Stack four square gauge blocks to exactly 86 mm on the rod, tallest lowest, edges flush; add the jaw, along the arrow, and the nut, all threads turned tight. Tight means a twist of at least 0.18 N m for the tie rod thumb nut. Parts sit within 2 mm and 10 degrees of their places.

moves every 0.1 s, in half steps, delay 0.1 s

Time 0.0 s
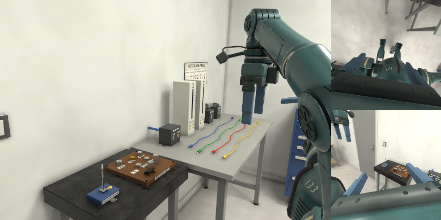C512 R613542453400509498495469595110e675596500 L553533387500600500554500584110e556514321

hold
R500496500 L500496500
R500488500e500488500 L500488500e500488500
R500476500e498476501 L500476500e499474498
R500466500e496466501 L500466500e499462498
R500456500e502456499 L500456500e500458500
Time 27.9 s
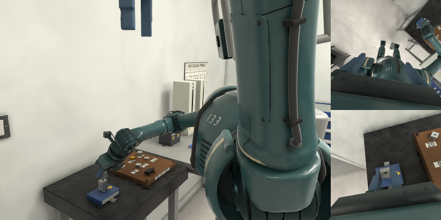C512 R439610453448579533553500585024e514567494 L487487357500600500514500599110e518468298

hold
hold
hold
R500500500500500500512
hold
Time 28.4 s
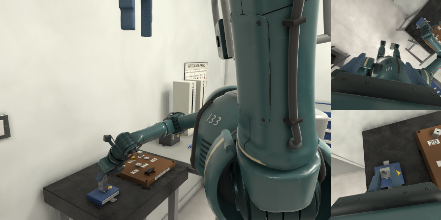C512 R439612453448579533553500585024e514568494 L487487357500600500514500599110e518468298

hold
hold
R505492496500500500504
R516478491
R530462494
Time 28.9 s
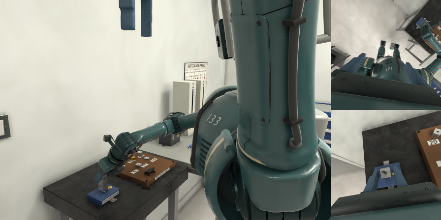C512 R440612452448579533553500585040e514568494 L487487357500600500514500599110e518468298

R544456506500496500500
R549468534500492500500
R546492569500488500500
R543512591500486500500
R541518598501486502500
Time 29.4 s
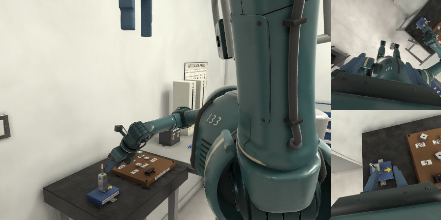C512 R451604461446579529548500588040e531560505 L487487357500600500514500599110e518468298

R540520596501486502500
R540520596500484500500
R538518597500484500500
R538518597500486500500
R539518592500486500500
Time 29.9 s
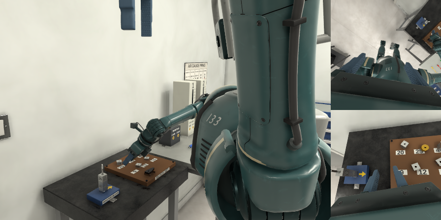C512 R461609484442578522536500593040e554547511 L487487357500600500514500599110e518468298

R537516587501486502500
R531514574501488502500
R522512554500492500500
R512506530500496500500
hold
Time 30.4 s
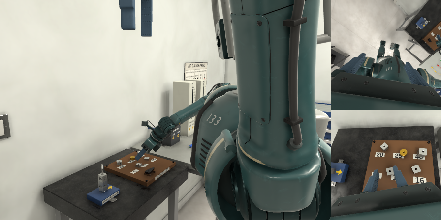C512 R470613505439578516526500597040e568535510 L487487357500600500514500599110e518468298

hold
hold
R496514499
R492528501500498500500
R488540502
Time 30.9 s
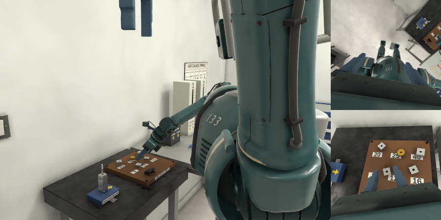C512 R470616506439578516525500597040e567536510 L487487357500600500514500599110e518468298

R489542504
R490538501500498500500
R492530501
R496516501
hold
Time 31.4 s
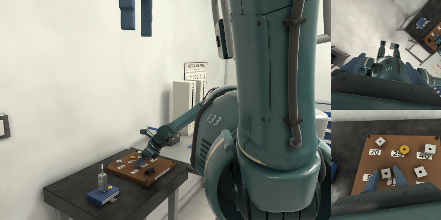C512 R467625506439578515524500597040e563541511 L487487357500600500514500599110e518468298

R500500500
R500500500500500500460
hold
hold
hold
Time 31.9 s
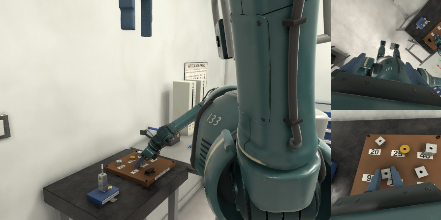C512 R467625507439578515524500597024e563541511 L487487357500600500514500599110e518468298

hold
hold
R500496500
R500482500500502500500
R499462498
R494440487500506500500
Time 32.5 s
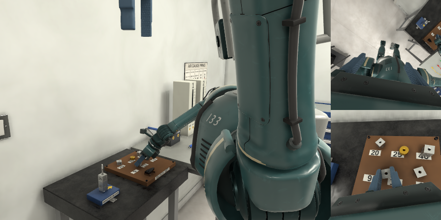C512 R467622507439578515525500597024e563541511 L487487357500600500514500599110e518468298

R487424475500510500500
R476428453500512500500
R466442435500512500500
R459454421500512500500
R457462415500512500500
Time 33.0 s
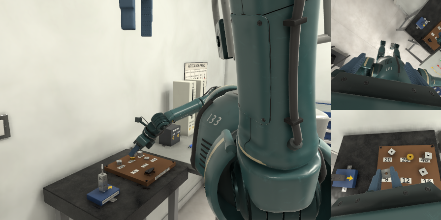C512 R461605495441578521533500594024e562540511 L487487357500600500514500599110e518468298

R456466413500512500500e414548495
R455466414500514500500e401542489
R455466414500514500500
R456468413500514500500
R456466413500512500500
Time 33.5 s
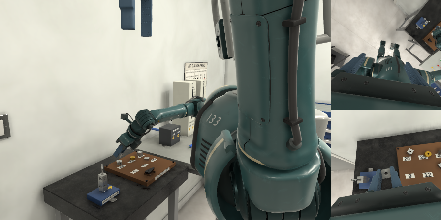C512 R448595471444578528545500589024e533555507 L487487357500600500514500599110e518468298

R458468417500512500500
R462474424500512500500
R468486437500510500500
R480506460
R492522484501502502500
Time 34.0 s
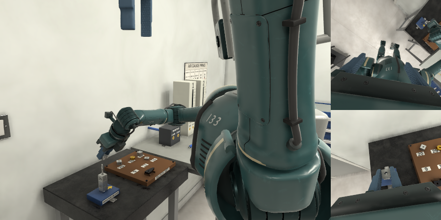C512 R440590454447578533553500585024e513559497 L487487357500600500514500599110e518468298

R499520496
R500508500500500500500
hold
hold
R500504500
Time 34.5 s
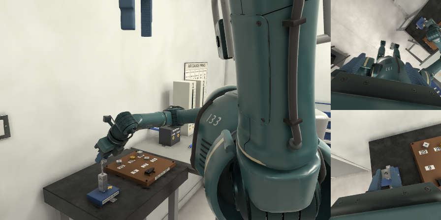C512 R439593453447578534554500584024e511561495 L487487357500600500514500599110e518468298

R498510501
R500514500
R499516498
R500524500e503502501
R500532500
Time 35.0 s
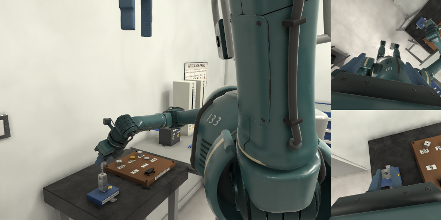C512 R439596453447578534554500584024e512562495 L487487357500600500514500599110e518468298

R500536500
R500540500
R500532500
R500520500
R500510500
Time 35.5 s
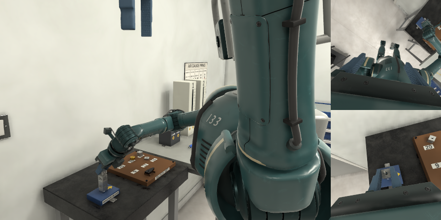C512 R439605453447578534554500584024e513565495 L487487357500600500514500599110e518468298

hold
hold
R500502500500500500513
hold
hold
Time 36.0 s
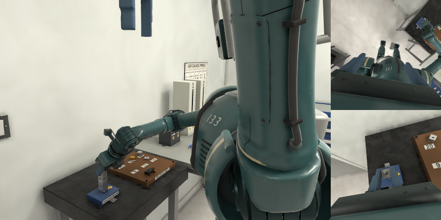C512 R439606453447578534554500584029e513566495 L487487357500600500514500599110e518468298

hold
R501496497500500500504
R510484492
R522470491
R539460502500498500500
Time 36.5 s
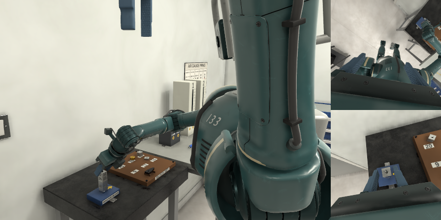C512 R441604452447578534553500585041e513565495 L487487357500600500514500599110e518468298

R549458520500494500500
R549480551500490500500
R544506580500486500500
R540520596500484500500
R539522599500484500500
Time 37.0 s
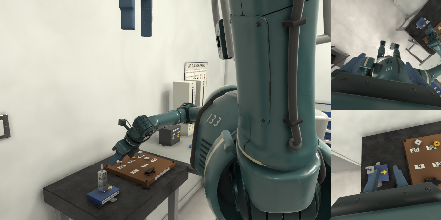C512 R453600466443578528545500589041e534557507 L487487357500600500514500599110e518468298

R538522597500484500500
R539522599500484500500
R541522598500484500500
R540522596501484502500
R540522594501484502500
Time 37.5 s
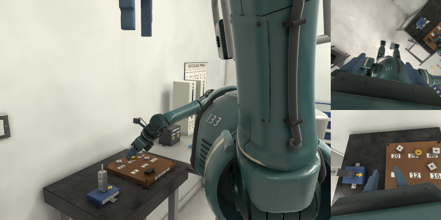C512 R463605489440577521533500594041e558544511 L487487357500600500514500599110e518468298

R540522596500484500500
R540522596500482500500
R539520592500482500500e537470490
R534518584500486500500e523478492
R529516575500488500500
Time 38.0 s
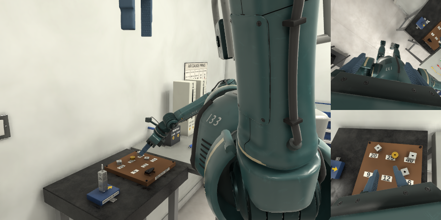C512 R474611516437577511517500598041e574531508 L487487357500600500514500599110e518468298

R524514559500490500500
R517508545501492502500
R511504526501494502500
hold
R501500502
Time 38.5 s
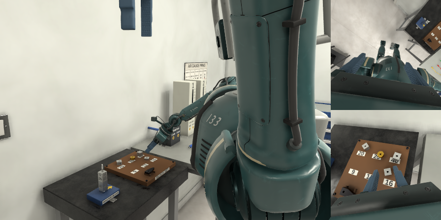C512 R479614527436576508512500599041e574529508 L487487357500600500514500599110e518468298

hold
hold
R497510499
R494524500
R492534501
R490538501499502498500
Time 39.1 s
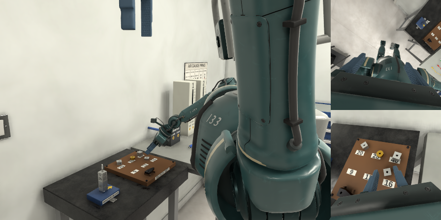C512 R478617527436576507511500599041e573530509 L487487357500600500514500599110e518468298

R490538501
R490532501
R494522500
R498510501
hold
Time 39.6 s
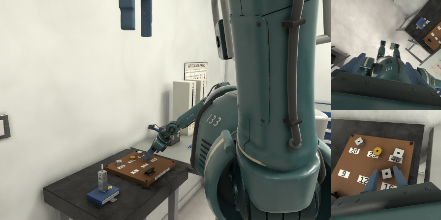C512 R475625527436577508512500599041e568536510 L487487357500600500514500599110e518468298

R500500500500500500460
hold
hold
hold
hold
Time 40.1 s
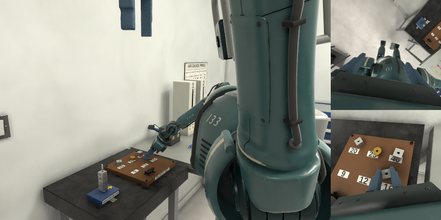C512 R475625527436577508512500599024e568536510 L487487357500600500514500599110e518468298

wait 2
R500488500500502500500
R500466500500504500500
R494442489500508500500
R487422475501512502500
R475424449500514500500
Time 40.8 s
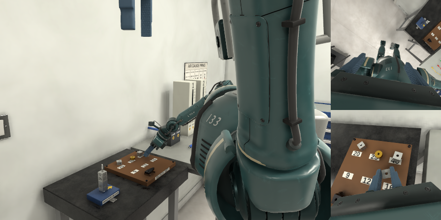C512 R475616525437577510516500599023e571531509 L487487357500600500514500599110e518468298

R463442426500514500500
R455460410500516500500
R452468406500516500500
R451472404501516502500
R453472402501514502500
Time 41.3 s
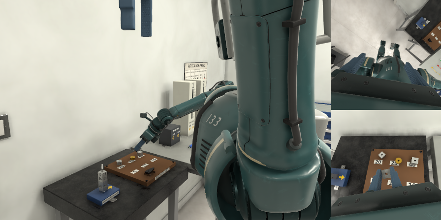C512 R464603504439577519529500596023e565538511 L487487357500600500514500599110e518468298

R453472404500514500500
R453472404500514500500e406562497
R455474401500516500500e393558489
R455474401500516500500e386554479
R455474401500514500500e378556463
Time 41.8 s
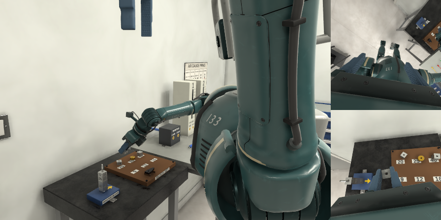C512 R453596481441576526541500591023e546550510 L487487357500600500514500599110e518468298

R453474402500514500500e376548451
R457476409500514500500
R462482418500512500500
R472500440500508500500
R485520469500504500500
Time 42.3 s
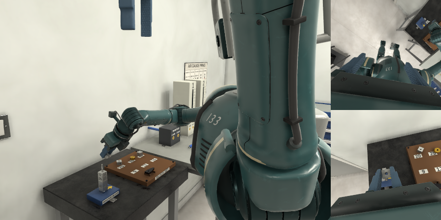C512 R440590455445576534552500585023e513562495 L487487357500600500514500599110e518468298

R495524491
R499512498
hold
hold
R500502500
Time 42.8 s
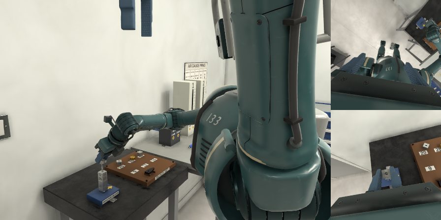C512 R439593453445576534553500585023e512564494 L487487357500600500514500599110e518468298

R500506500500502500500
R499510498
R499512498
R500514500
R500518500
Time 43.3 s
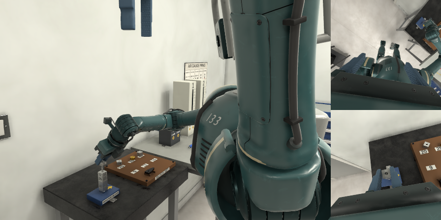C512 R439595452446577535554500584023e512565494 L487487357500600500514500599110e518468298

R500526500
R499528498
R499526498
R499520498
R499516498
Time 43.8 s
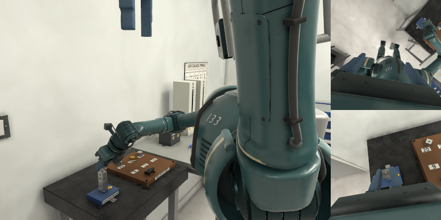C512 R439602453446577535554500584023e513567494 L487487357500600500514500599110e518468298

hold
R499502498
hold
hold
R499502498500500500513
hold
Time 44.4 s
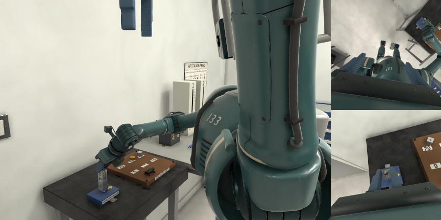C512 R439603453446576535554500584023e513568494 L487487357500600500514500599110e518468298

hold
hold
R506492498500500500504
R516478492
R528466491500494500500
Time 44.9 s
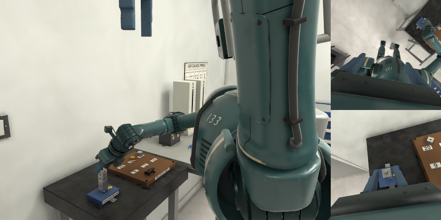C512 R441601452446576535554500584040e513567494 L487487357500600500514500599110e518468298

R542466499499484498500
R544478511499474498500
R540496525499466498500
R532508532501462497500
R530512532501462497500
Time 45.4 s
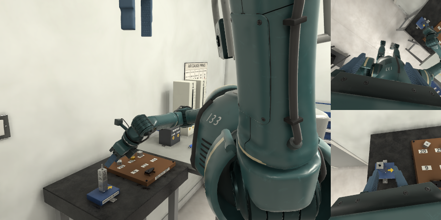C512 R450597454441577523536500593040e523563501 L487487357500600500514500599110e518468298

R529514530499462498500
R530514532499462498500
R528514533499464498500
R529514530501464497500
R529514530501462497500
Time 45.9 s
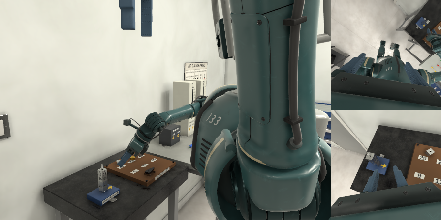C512 R458600462438578502502499600040e546552510 L487487357500600500514500599110e518468298

R529514530499462498500
R529512530499462498500
R531512530499462498500
R533514529499462498500
R531514530499462498500
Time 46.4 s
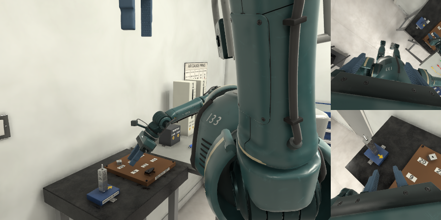C512 R467604471442579480465499594040e564538511 L487487357500600500514500599110e518468298

R531512530501462497500
R533512531501460497500
R533514531499460498500
R533514531499462498500
R533512531500462500500
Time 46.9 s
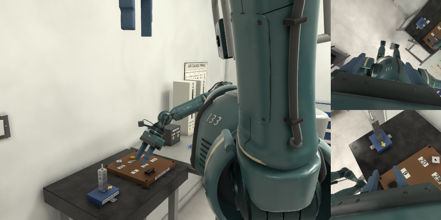C512 R475608480454580462436500577040e569534510 L487487357500600500514500599110e518468298

R536512532500460500500
R533512531500464500500
R528510528500468500500
R521508520499478498500
hold
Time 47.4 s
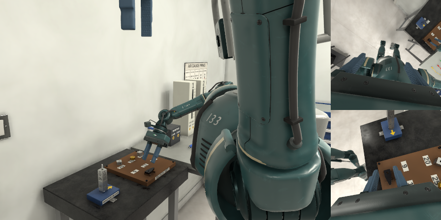C512 R483610487467580450417500556040e569535510 L487487357500600500514500599110e518468298

hold
hold
R499516496
R496532495502498499500
R496542493
R495542491
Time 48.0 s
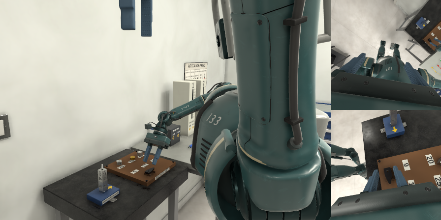C512 R483614487468581450416500555040e568536510 L487487357500600500514500599110e518468298

R495540491
R496532493
R497520497
hold
hold
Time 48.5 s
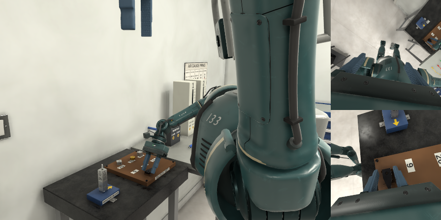C512 R482623485468581450416500554040e564540511 L487487357500600500514500599110e518468298

R500498500500500500460
hold
R500500500
hold
hold
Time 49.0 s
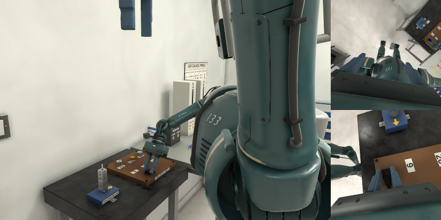C512 R482623485468581450416500554024e564540511 L487487357500600500514500599110e518468298

hold
R500498500
R500484500
R497464499
R491440492
R482424483
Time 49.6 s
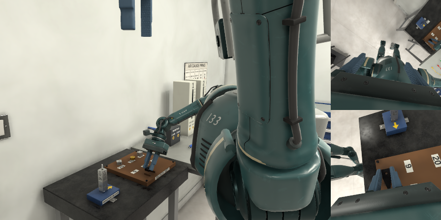C512 R481616484468581450416500554024e566538511 L487487357500600500514500599110e518468298

R464426468
R446438453
R432454442
R429462439
R427464438
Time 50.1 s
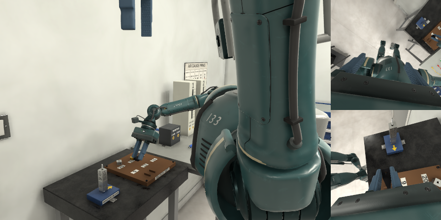C512 R467601472468581450416500554024e557543511 L487487357500600500514500599110e518468298

R429464439e427530497
R432468442e423522492
R439470449
R455478460
R470484474
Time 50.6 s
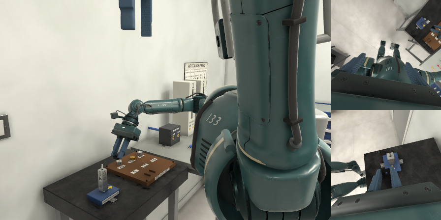C512 R451593459468581450416500554024e542549510 L487487357500600500514500599110e518468298

R485492488
hold
hold
hold
R488500489
R474500479
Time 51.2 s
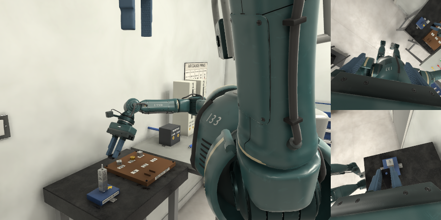C512 R449592457468581450416500554024e537550509 L487487357500600500514500599110e518468298

R466504473
R464508474
R472512480
R484514489
R494516496
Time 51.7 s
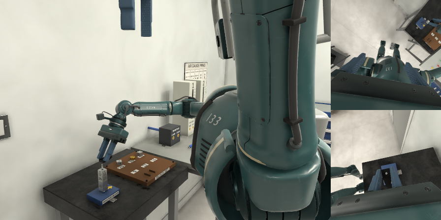C512 R441593451468581450416500554024e528553506 L487487357500600500514500599110e518468298

R497518499
R500522500
R500526500
R500524500
R500518500
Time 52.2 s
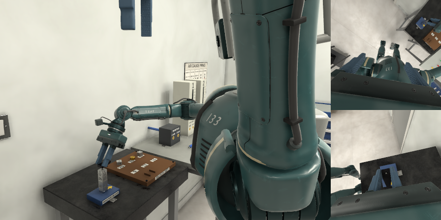C512 R440599451468581450416500554024e527555505 L487487357500600500514500599110e518468298

hold
hold
hold
R500500500500500500513
hold
